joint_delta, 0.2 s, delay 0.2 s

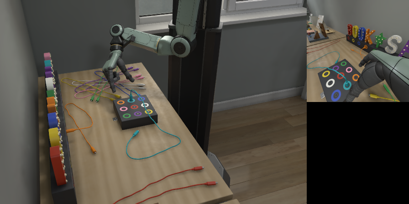R joints 100 -2 99 45 -109 -51, 179 -292 131, 20 48 -85, 89 -45 -4, 69, tips 19 -4 149, 19 116 150, 8 53 89, -13 48 80. Torso joints 790. Base. Camera 1377 190 840, -81 -22 -53, -26 97 -1

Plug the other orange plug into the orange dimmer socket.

R342472572438619680483t500510500i500483496m500500500r500500500 B500500500
